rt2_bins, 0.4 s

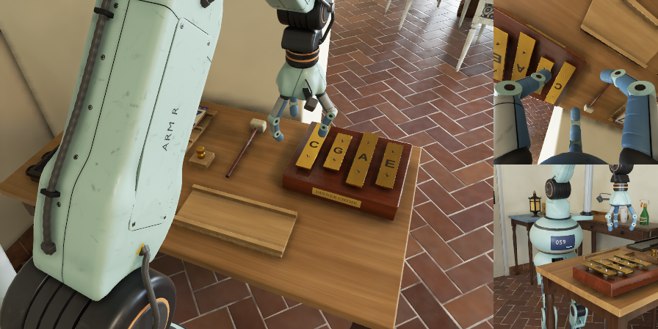R 492 132 191, 1 0 -100, -31 95 0, 85, tips 0 -50 147, 43 25 146, -44 25 146. Base. Camera -37 -237 693, 51 51 -69, 67 -74 -5

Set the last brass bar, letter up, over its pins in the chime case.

1 128 128 128 128 128 128 103 128 128 128 128 128 128 128 128 128 128 128 128
